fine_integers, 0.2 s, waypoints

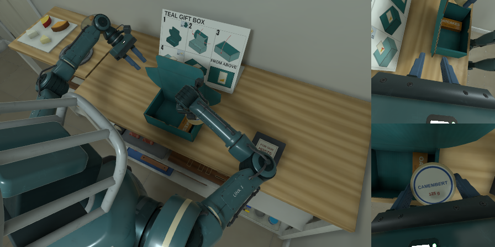R 493 -71 997, 32 2 -95, 24 -97 6, 88. L 597 231 1069, -3 -65 -76, -100 6 -1, 36. Base. Camera 55 -288 1778, 42 27 -87, 41 -91 -8
49283,-7134,99728,30540,3848,5030,8773,59708,23098,106922,17460,-18640,6606,3609,0,0,0

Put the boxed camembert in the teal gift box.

49178,-1711,99823,30751,3405,5236,7700,59698,23102,106921,17443,-18658,6627,3609,0,-16,-1
